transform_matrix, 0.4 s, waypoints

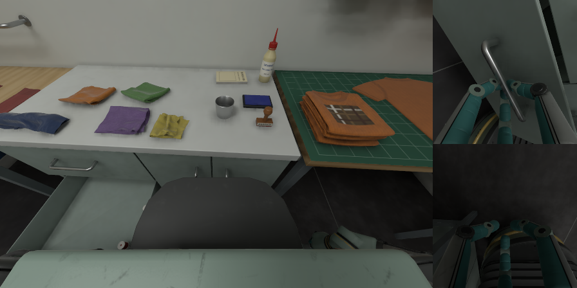R 132 -418 -20, 0 0 -100, -87 50 0, 24, tips 0 -20 147, 18 10 146, -17 10 147. L 34 529 79, 86 8 -51, 50 4 86, 0, tips 0 10 144, 6 -2 145, -4 -2 145. Base. Head 0 52. Camera 96 1 764, 62 0 -79, 0 -100 0
right matrix: -0.499 -0.867 0.002 0.132 -0.867 0.499 0.001 -0.418 -0.002 -0.001 -1.000 -0.020; gripper: 0.024; thumb: 0.000 -0.020 0.147; index: 0.018 0.010 0.146; middle: -0.017 0.010 0.147
left matrix: -0.089 0.504 0.859 0.034 0.996 0.039 0.080 0.529 0.007 0.863 -0.505 0.079; gripper: 0.000; thumb: 0.000 0.010 0.144; index: 0.006 -0.002 0.145; middle: -0.004 -0.002 0.145
base: 0.000 0.000 0.000
head: -0.002 0.902

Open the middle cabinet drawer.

right matrix: -0.499 -0.867 0.001 0.132 -0.867 0.499 0.001 -0.418 -0.002 0.000 -1.000 -0.020; index: 0.018 0.010 0.147
left matrix: -0.090 0.506 0.858 0.013 0.996 0.039 0.082 0.531 0.008 0.862 -0.507 0.080; gripper: 0.027; thumb: 0.000 -0.010 0.130; index: -0.022 0.013 0.121; middle: 0.025 0.014 0.120
